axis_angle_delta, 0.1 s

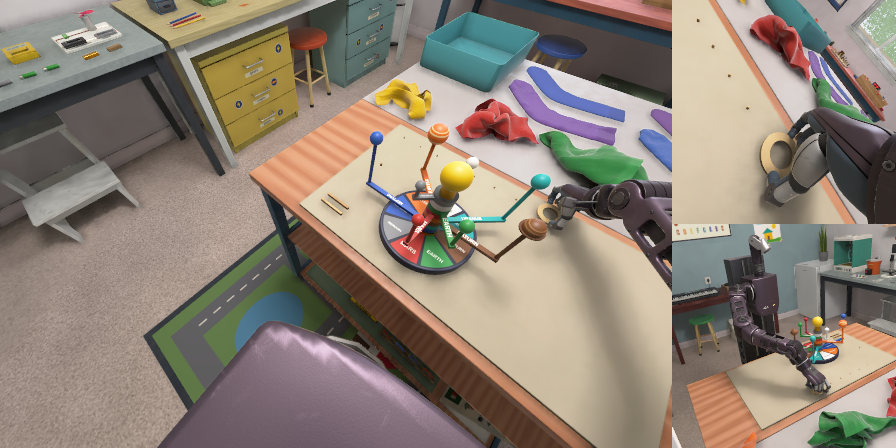R 680 -165 13, 0 0 -100, 95 31 0, 32, tips 13 8 94, 13 68 92, 5 37 56, -8 34 51, -17 33 46. Base. Camera 107 39 509, 43 32 -85, 59 -80 0

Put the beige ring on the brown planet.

position: 0.0 0.0 0.2; rotation: 0.26 -0.96 -0.01 0.1; gripper: 1.7; thumb: 0.0 1.0 -0.3; index: 0.1 -0.9 -0.3; middle: 0.0 0.0 -0.2; ring: 0.0 0.0 -0.2; little: 0.0 0.0 -0.1
